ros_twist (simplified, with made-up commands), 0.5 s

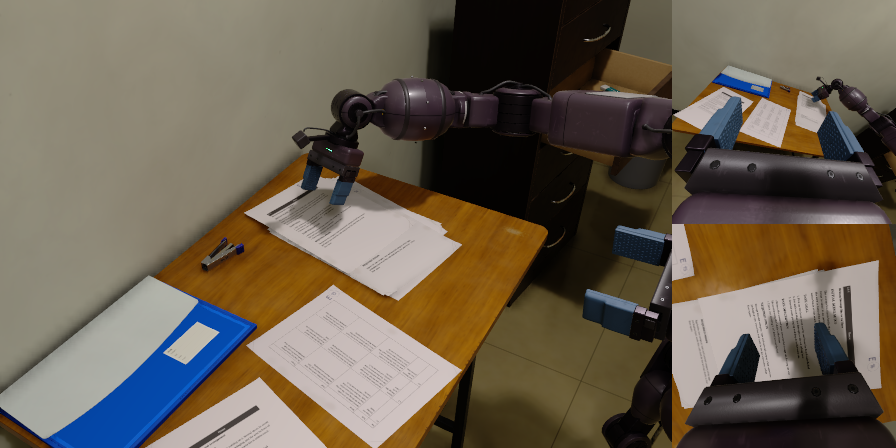R 833 -523 846, 41 28 -87, 56 -83 0, 69. L 648 137 1148, 69 -72 -7, -71 -69 15, 94. Camera 1065 647 1674, -17 -78 -61, -97 23 -2

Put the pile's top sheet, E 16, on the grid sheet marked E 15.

right_twist: {linear: {x: -0.001, y: -0.002, z: -0.089}, angular: {x: 0.00, y: 0.00, z: 0.01}}
right_gripper: {position: 0.060}
left_twist: {linear: {x: 0.000, y: 0.000, z: 0.000}, angular: {x: 0.00, y: 0.00, z: 0.00}}
left_gripper: {position: 0.094}
